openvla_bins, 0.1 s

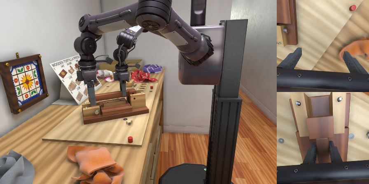R -82 6 1056, 3 95 32, 32 29 -90, 27. L -191 22 799, 4 95 32, 31 30 -90, 100. Base. Camera 1279, -4 -95 -32

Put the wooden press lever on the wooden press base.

128 132 130 128 128 128 1 128 128 128 128 128 128 232 128 128 128
